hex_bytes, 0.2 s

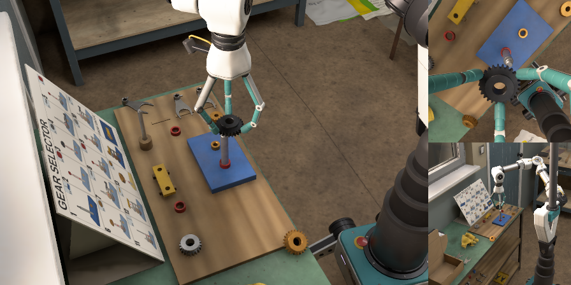R 6 719 724, 0 100 0, 85 0 53, 51, tips 0 -32 199, 28 16 199, -27 16 199. Base. Camera 911, -3 73 68, 100 4 0

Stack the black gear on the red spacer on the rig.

8A180F838800800800CA9800800800800800800800800800800800800
